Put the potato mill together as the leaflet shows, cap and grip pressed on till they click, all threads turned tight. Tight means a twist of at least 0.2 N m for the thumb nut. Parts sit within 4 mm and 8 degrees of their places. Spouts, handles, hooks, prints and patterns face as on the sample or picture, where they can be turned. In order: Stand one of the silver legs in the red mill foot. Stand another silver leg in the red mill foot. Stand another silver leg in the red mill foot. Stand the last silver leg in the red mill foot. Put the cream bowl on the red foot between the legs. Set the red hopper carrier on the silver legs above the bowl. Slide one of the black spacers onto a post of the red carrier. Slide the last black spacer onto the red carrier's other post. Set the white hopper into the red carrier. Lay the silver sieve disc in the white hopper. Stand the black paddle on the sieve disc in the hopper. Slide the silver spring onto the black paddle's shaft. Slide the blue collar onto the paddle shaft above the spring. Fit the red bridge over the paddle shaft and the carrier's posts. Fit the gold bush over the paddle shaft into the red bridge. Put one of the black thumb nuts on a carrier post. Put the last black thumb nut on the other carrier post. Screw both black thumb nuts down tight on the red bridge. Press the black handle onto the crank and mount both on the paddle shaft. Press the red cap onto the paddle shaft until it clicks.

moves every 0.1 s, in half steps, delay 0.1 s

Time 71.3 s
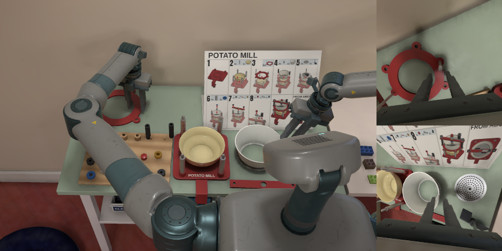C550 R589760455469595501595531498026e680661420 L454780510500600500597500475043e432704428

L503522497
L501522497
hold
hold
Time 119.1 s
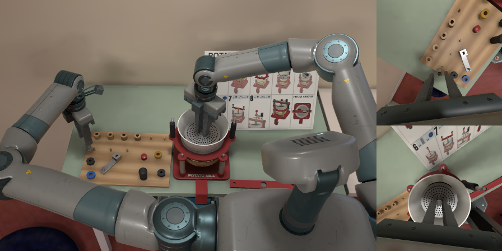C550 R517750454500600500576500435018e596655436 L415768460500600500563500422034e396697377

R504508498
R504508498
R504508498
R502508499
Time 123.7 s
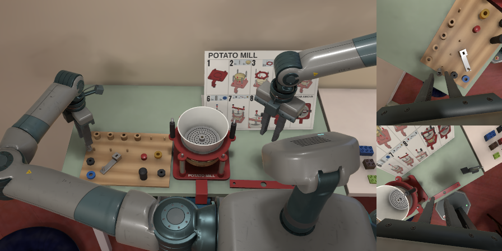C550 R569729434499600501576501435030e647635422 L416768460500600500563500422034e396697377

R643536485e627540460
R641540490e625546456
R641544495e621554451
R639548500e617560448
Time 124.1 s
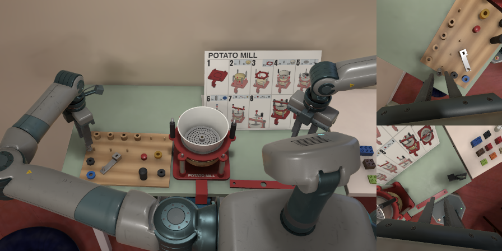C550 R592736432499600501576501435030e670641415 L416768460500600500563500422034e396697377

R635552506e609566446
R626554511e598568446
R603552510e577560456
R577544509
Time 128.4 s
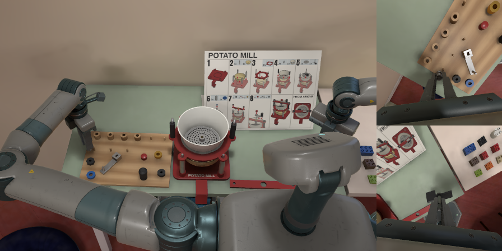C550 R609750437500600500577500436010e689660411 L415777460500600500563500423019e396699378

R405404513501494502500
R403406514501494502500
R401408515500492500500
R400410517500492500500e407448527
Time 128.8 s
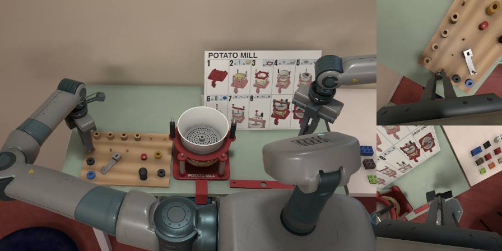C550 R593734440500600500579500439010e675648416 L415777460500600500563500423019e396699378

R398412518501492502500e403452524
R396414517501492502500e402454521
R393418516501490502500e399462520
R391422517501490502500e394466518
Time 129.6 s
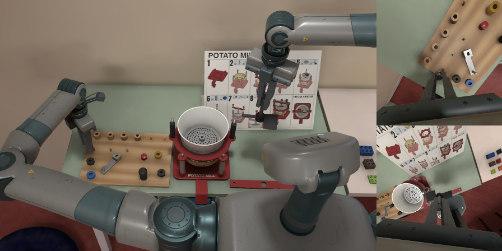C550 R557707447500600500585500448010e641634423 L415777460500600500563500423019e396699378

R375464520503490501500
R371482522503492501500
R375512520501492502500
R386544519501494502500
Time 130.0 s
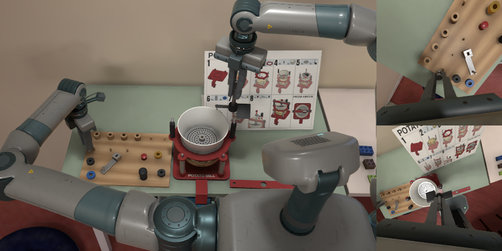C550 R535702451500600500588500452010e620633425 L415777460500600500563500423019e396699378

R406576517e403548523
R431602512503496501500
R455616507
R473618504
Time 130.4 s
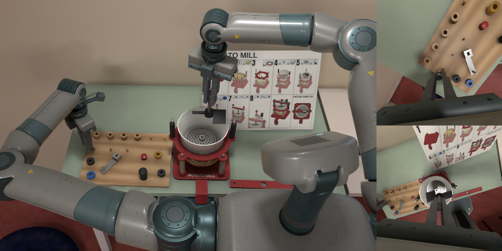C550 R520715454500600500589500455010e603640429 L415777460500600500563500423019e396699378

R487602501
R495580498
R499548498
hold
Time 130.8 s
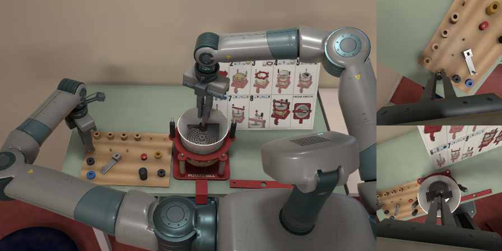C550 R517732454500600500589500455010e599649434 L416777461500600500563500423019e396699378

hold
hold
hold
R503500497
R501504497
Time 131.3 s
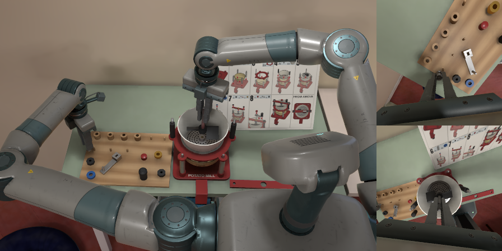C550 R517733454500600501589500455010e599650434 L415777460500600500564500423019e396699378

R501508497e493502499
R501510497
R503510497
R503510497
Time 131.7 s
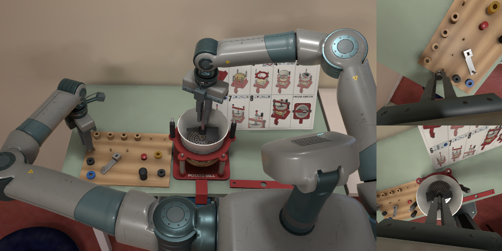C550 R516735454500600501589500455010e598650434 L415777460500600500564500423019e396699378

R503510497
R502510499
R502510499
R501512497
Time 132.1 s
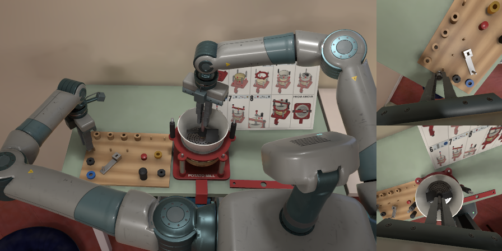C550 R517737454500600501589500455010e598651435 L415777460500600500563500423019e396699378

R501512497
R503512497
R504510498
R504510498
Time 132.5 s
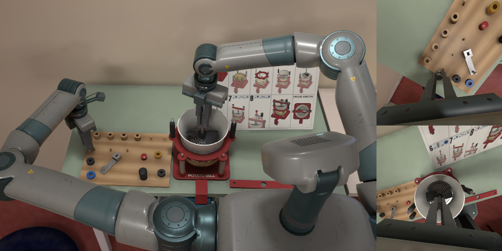C550 R516739454500600501589500455010e598652435 L415777460500600500563500423019e396699378

R504508498
R501504497
hold
hold
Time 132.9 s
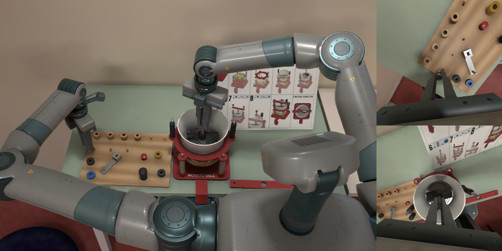C550 R517741454500600500589500455010e598653436 L415777460500600500563500423019e396699378

hold
R504498498500500500519
hold
hold
hold
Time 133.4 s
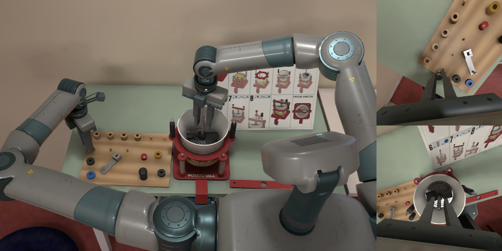C550 R517741454500600500589500455029e598653436 L415777460500600500563500423019e396699378

R501494497 L503494497
R501476497 L505476498
R503450497 L514454496
R508414494 L536428497
R516388491501504502500 L561410494e506478513
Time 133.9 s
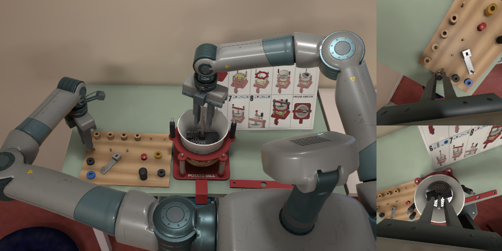C550 R516738454500600500589500455029e598652435 L416774460500600500564500423019e396698378

R529378482501510502500 L585404494e509474524
R547386472500520500503 L600402492e512472532
R570426461500534500500e560438468 L609408492e516472539
R588470451500548500504e574446470 L610410491
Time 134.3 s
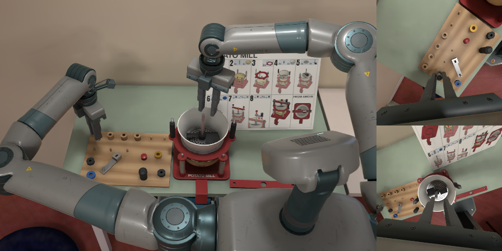C550 R520720452499600501587501451033e604642431 L428759460500600500564500423019e397694380

R598522446500560500500e582458478 L615414491
R602558444497568499500e578472484 L615416491
R598586446497568499500 L617420491
R592598447498568501500 L619424492
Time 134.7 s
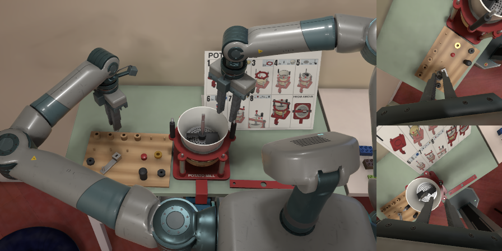C550 R535720444500600501568501426037e617633426 L447745458499600500564501423019e401689388

R585608450498564501500 L621426491
R582610454498560501500e530502499 L621428491
R577616456498554501500 L623428490
R573618458500548500500 L625432489
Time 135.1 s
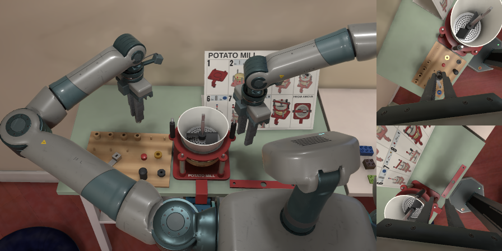C550 R550737436500600501535501406037e626632425 L466733457500600500564500423019e407683399

R569620459500542500500 L627434490e567450575
R567622463500536500500 L629438489e575444573
R561624465500530500500e490552535 L630442491e581444571
R554622469500524500500e509586553 L632450490e585448571
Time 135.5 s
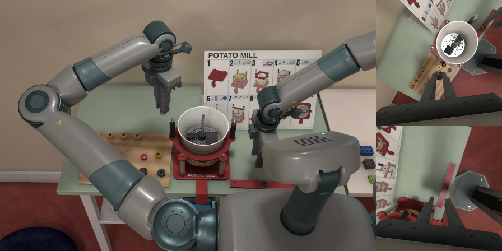C550 R561758430500600501510501401037e626635426 L487722456499600500564500423019e418674412

R541606475498518501500e525604559 L630464491
R527584483e530602552 L623482490
R514550492500506500500e522570534 L595506492
L562522491
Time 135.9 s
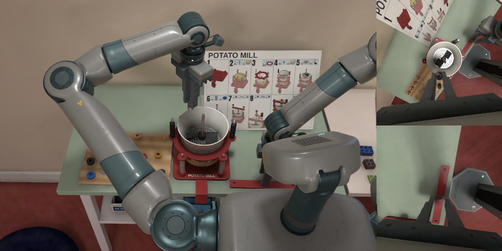C550 R569776426500600500498500400037e629649435 L509715455499600500564500423019e433666423

L531522495
R501500497
L504504498
hold
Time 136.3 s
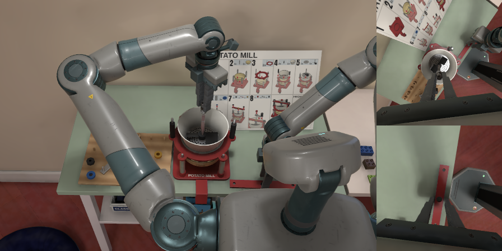C550 R569779425500600500497500400037e630653437 L516719454500600500564500423019e438666427

hold
hold
L501500497
L504502498
L504506500
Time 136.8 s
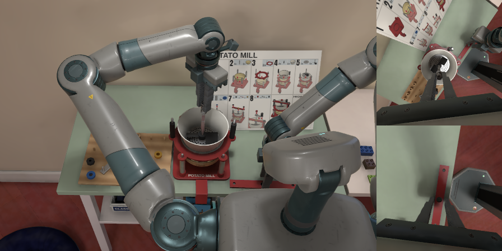C550 R570779425500600500497500400037e630653437 L516719454500600500563500423019e438666427

L504510500
L504512498
L501512497
L501512497
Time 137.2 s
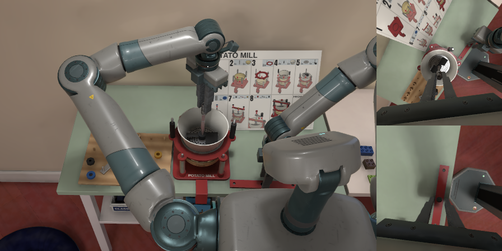C550 R570779425500600500497500400037e630653437 L517721454500600500564500423019e438667428

L501512497
L501512497
L501510497
L502510499
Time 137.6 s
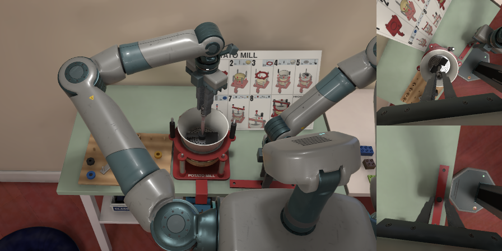C550 R569779425500600500497500400037e630653437 L517723454500600500563500423019e438669428

L504512498
L504512498
L503512497
L501512497
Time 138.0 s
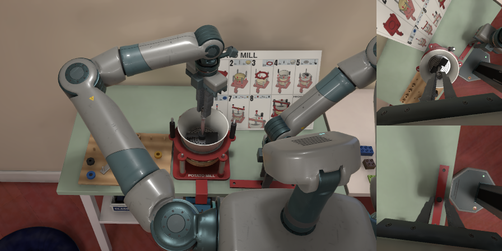C550 R569779425500600500497500400037e630653437 L517725454500600500564500423019e437670428

L501512497
L501512497
L501512497
L501512497
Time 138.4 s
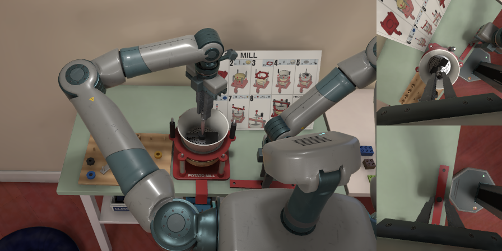C550 R569779425500600500497500400037e630653437 L517728454500600500564500423019e437671428

L502512499
L502510499
hold
hold
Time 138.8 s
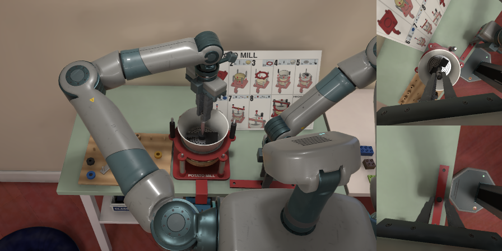C550 R569779425500600500497500400037e630653437 L517730454500600500564500423019e437673429

hold
hold
L503508497
L503520497
L501536497
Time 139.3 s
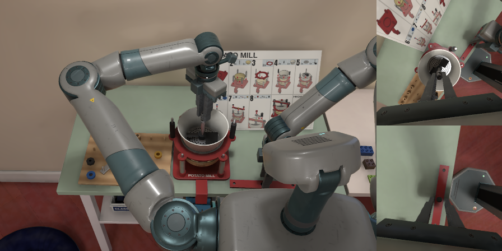C550 R569779425500600500497500400037e630653437 L517731454500600500564500423019e437673429

L502546499
L502554499
L501556497
L501548497e497524503
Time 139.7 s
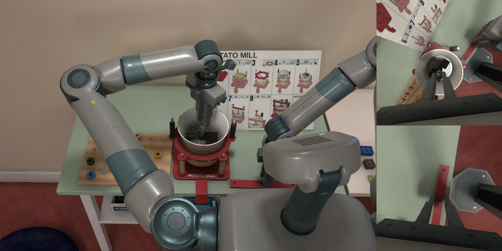C550 R569779425500600500497500400037e630653437 L517738454500600499564500423019e436677429

L503536497
L501520497
hold
hold
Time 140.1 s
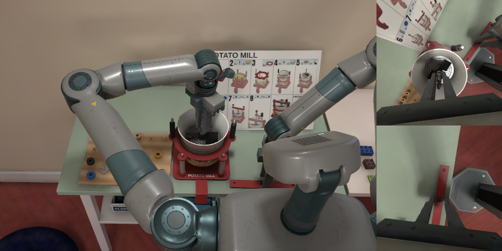C550 R569779425500600500497500400037e630653437 L517745454500600500563500423019e436680430

hold
hold
L504498498500500500517
hold
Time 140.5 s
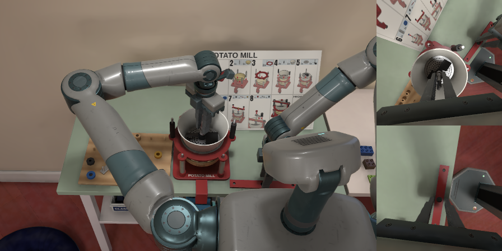C550 R569779425500600500497500400037e630653437 L517745454500600500564500423020e436681430

hold
hold
L501486497
L501466497
R501498497 L499434498
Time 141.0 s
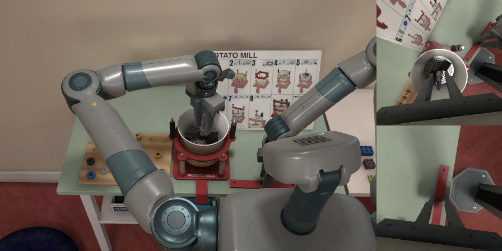C550 R569779425500600500497500400037e630653437 L517745454500600500564500423036e436681430

L498404496
L491380495
L486368493e502432479
L473364490
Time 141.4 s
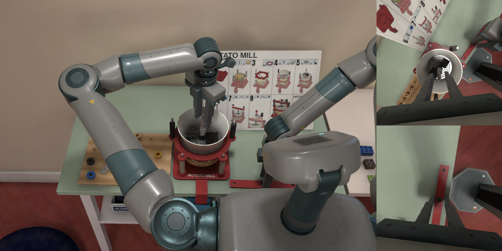C550 R569779425500600500497500400037e630653437 L516732454500600500564500423036e436674428

L461366487500498500500
L437382483e468440449
L412406476501496502500e447450432
L390442471501496502503e429478422
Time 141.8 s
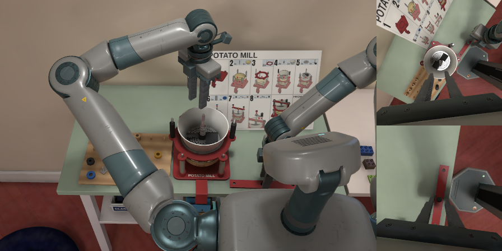C550 R569779425500600500497500400037e630653437 L510710453500600500564500423036e433663422

L379482467500494500500e417514419
L375520467500492500506e413542421
L378546468498492501500e413558421
L383564470499492503500e420564422
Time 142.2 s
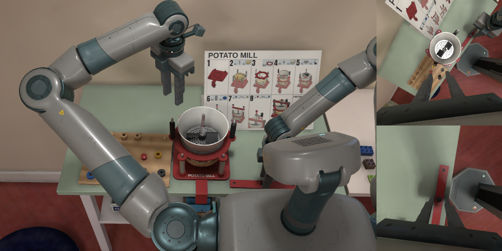C550 R569779425500600500497500400037e630653437 L490704448501600500566500425042e420662408

L389576469499494503500
L394584471501494502500
L397588472501494502500
L400592473500494500503
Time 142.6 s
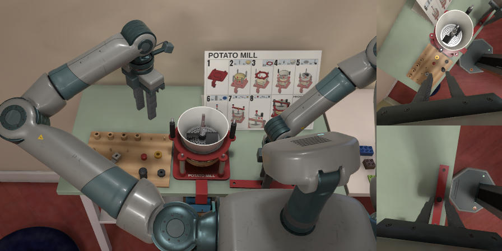C550 R569779425500600500497500400037e630653437 L471717444500600500569500428042e406674395

L404596473500494500500
L408598476500494500500
L410600475501494502500
L412602476501494502500
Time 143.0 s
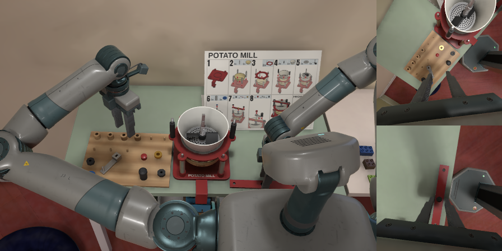C550 R569779425500600500497500400037e630653437 L454733440501600500572499431045e398686380

L412606476501494502500
L415606477
L418608478501496502500
L420608479501496502500
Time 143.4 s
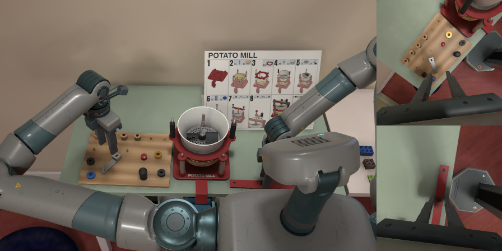C550 R569779425500600500497500400037e630653437 L439751437501600500574500433045e393694366

L425608480
L434598482
L449582484
L466556489
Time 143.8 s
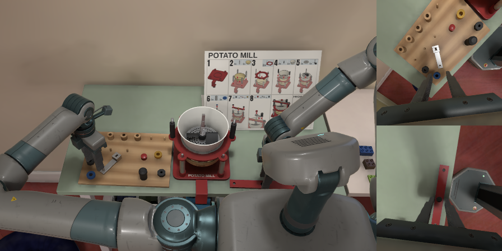C550 R569779425500600500497500400037e630653437 L426769434500600500575500434045e391698356

L484530494
hold
L501500497500498500500
hold
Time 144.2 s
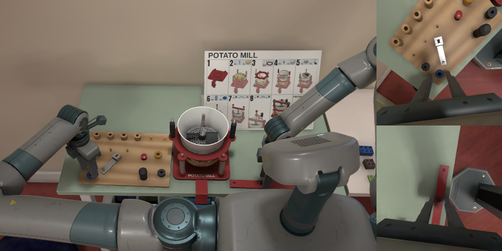C550 R569779425500600500497500400037e630653437 L422777432500600500575500434045e391699354

hold
R502510499e502520508 L501508497
R502522499e507536515 L501520497
R502528499e511548519 L503528497
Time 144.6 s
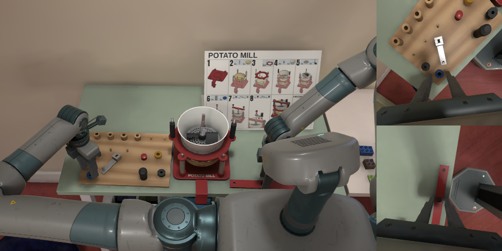C550 R569780425500600500497500400037e630654437 L422777432500600500576500435045e391699354

R502526499e510546517 L504526498
R501518497e508532512
hold
L501500497
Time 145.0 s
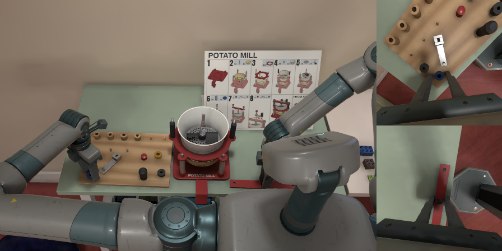C550 R570784425500600500497500400037e632661440 L422782432500600500576500435045e391699354

R501498497500500500481 L501498497500500500473
hold
hold
hold
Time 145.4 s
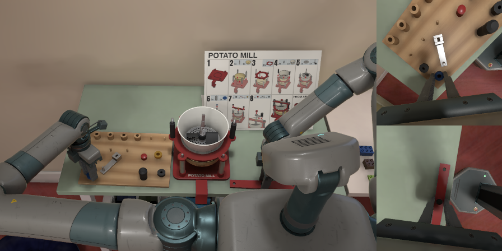C550 R569785425500600500497500400029e632662440 L422782432500600500576500435027e391699354

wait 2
L504478498
L509456500
L524426504
L544406509
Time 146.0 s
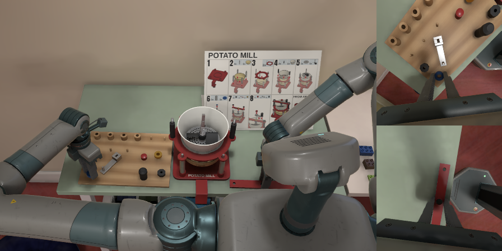C550 R569785425500600500497500400030e632662440 L423778432500600500576500435027e391699354

L566396514
L583396517
Re498502501 L593402521e511472572
L602408521
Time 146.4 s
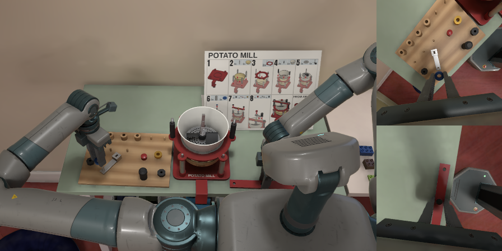C550 R569785425500600500497500400030e632662440 L433762435500600500576500435027e392697359

L607412522
L609416523
L612422523
L615426524
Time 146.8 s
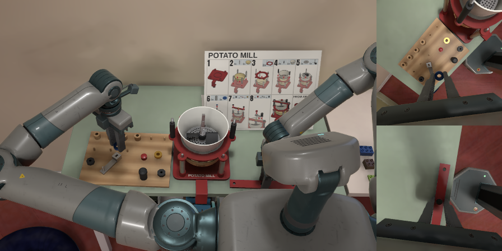C550 R569785425500600500497500400030e632662440 L451747439500600500576500435027e395691373

L617428525e547446604
L619432525e556440604
L620434526
L622438526
